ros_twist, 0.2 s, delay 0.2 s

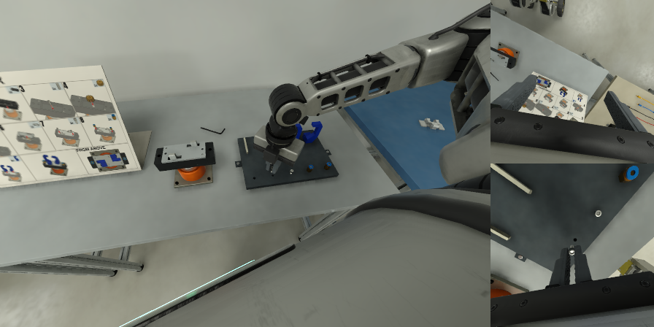R 325 -207 61, 0 0 -100, -82 -57 0, 9. L 324 393 494, 0 0 -100, 0 100 0, 110. Base. Head -23 54. Camera 107 -29 458, 54 -23 -81, -39 -92 0

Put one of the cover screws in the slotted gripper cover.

right_twist: {linear: {x: 0.102, y: 0.161, z: 0.108}, angular: {x: -0.01, y: 0.00, z: 1.91}}
right_gripper: {position: 0.000}
left_twist: {linear: {x: 0.000, y: 0.000, z: 0.000}, angular: {x: 0.00, y: 0.00, z: 0.00}}
left_gripper: {position: 0.110}
cmd_vel: {linear: {x: 0.000, y: 0.000}, angular: {z: 0.00}}
head: {pan: 0.00, tilt: 0.00}
